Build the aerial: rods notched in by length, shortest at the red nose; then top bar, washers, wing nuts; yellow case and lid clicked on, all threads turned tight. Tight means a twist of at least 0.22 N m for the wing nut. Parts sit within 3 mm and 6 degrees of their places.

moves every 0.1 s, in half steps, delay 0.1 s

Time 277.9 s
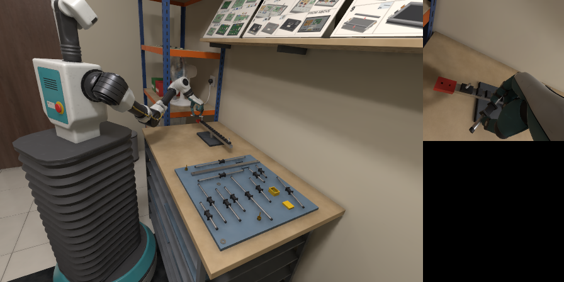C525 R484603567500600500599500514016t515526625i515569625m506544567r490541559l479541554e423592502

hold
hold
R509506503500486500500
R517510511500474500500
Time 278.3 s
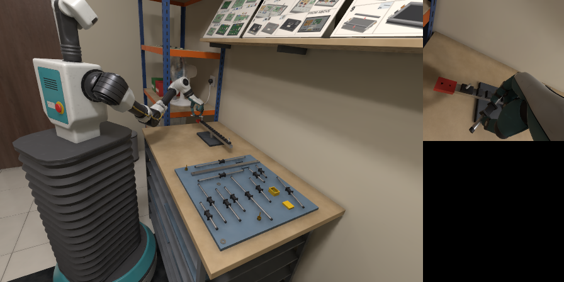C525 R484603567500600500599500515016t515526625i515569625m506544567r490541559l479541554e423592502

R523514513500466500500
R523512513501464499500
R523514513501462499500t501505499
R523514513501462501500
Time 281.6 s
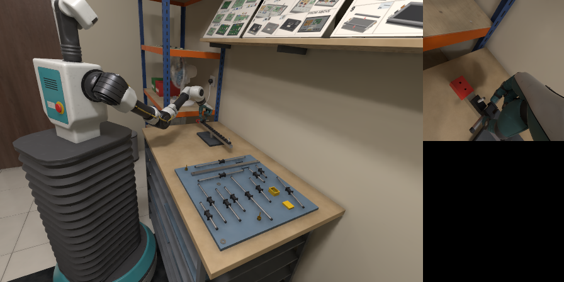C525 R495614577496600500567503574016t515526624i515569625m506544567r490541559l478541554e438593497

R501514496
R501514496
R501514496
R500512497
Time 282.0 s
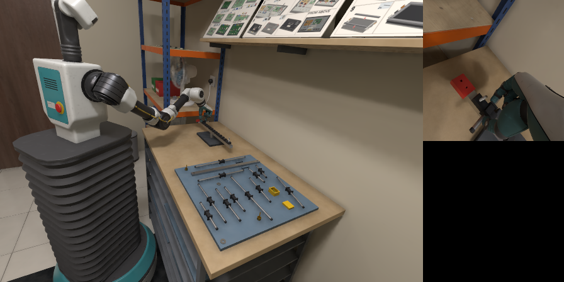C525 R495616576496600500567503574016t515526624i515569625m506544567r490541559l478541554e438594496

hold
hold
hold
Rt500503500i500497500
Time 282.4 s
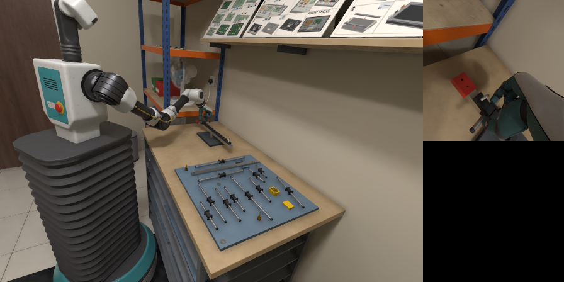C525 R495617576496600500567503574016t515526624i515569625m506544567r490541559l478541554e438594496

R501500496t500501500i500499500
Rt500498500i500502500
Rt500496500i500504500
Rt500492500i500506500m500500501r500500501l500500501
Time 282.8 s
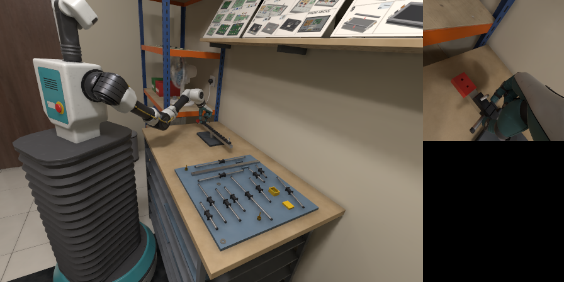C525 R495617576496600500567503574018t515525625i515571625m506545567r490541559l478541554e438594496

Ri500504500m500499504r500500502l500500502
Rt500496500m500499505
R500500497m500499505r500500502l500500502
R501492496500502500500r500500502
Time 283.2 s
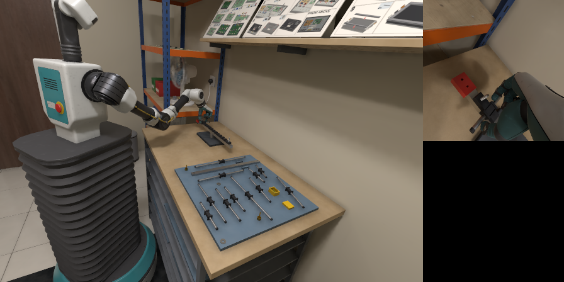C525 R495617576496600500567503574027t515518625i515575625m506543571r490541561l478541556e438594496

R501478496m500500502r500500502l500500502
R511464480500508500500r500500502
R527456454500518500500r500500502
R544464426500528500500l501499501
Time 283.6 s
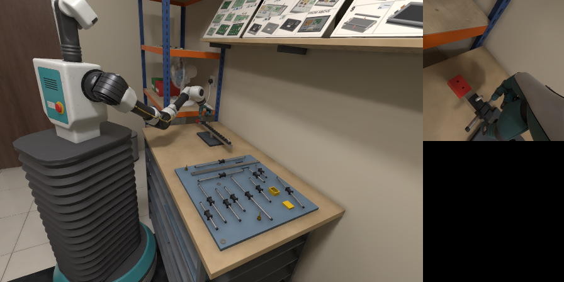C525 R497612574496600500570503571027t515517625i515575625m506543574r490541564l478541558e438593496

R555478412500534500500r500499501
R560490403500538500500r500499501
R560496403499538501500l500499501
R559500402497538500500
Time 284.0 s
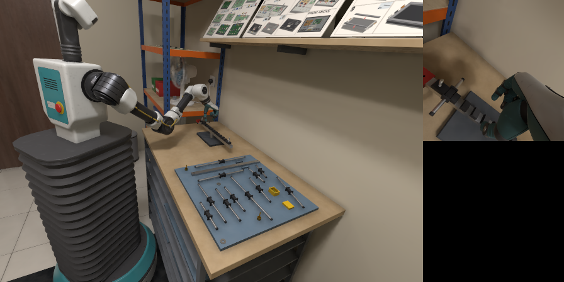C525 R507607557497600501585502552027t515517625i515575625m506543574r490540566l478540559e444597489

R559500402497538500500
R560500400499538499500l501500500
R562498402500538500500
R560500403500538500500
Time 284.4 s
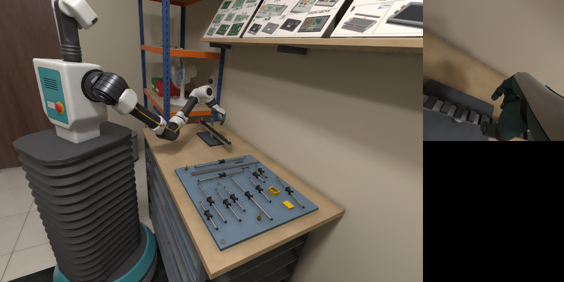C525 R519607537497600501596502528027t515517625i515575625m506543574r490540566l479539559e452601479

R559500402499538499500
R560500400497538500500
R560498400499538501500
R562500402500538500500
